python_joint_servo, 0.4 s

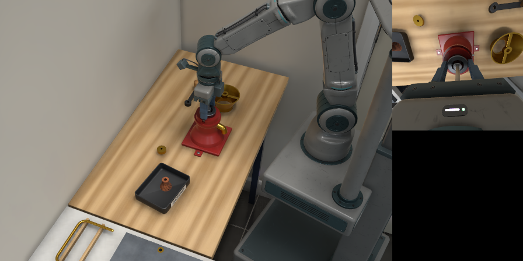R joints -26 7 4 121 -1 52 18, 396 187 131, 0 0 -100, 20 -98 0, 50. Torso joints 418. Camera -199 1104 1194, 39 -56 -73, -82 -57 0
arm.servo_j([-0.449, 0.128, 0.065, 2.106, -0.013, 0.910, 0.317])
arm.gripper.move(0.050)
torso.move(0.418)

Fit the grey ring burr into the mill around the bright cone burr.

arm.gripper.move(0.066)
